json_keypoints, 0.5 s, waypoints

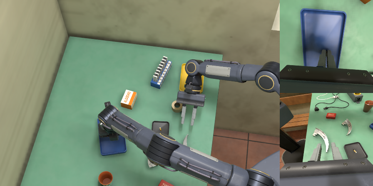R 467 212 95, -62 52 -59, 66 76 -2, 28. L 585 494 22, 7 -3 -100, -37 -93 0, 3. Camera -254 717 1807, 47 -20 -86, -47 -88 -5
{"right": {"points": [541.0, 149.1, 165.7, 450.9, 193.3, 95.5, 482.6, 229.8, 94.5]}, "left": {"points": [577.4, 497.6, 141.6, 580.9, 483.5, 21.9, 589.6, 505.3, 21.9]}}

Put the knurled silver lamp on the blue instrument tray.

{"right": {"points": [540.9, 149.0, 165.8, 450.8, 193.2, 95.6, 482.5, 229.7, 94.6]}, "left": {"points": [577.3, 497.5, 136.4, 578.0, 476.6, 16.7, 592.3, 512.3, 16.7]}}
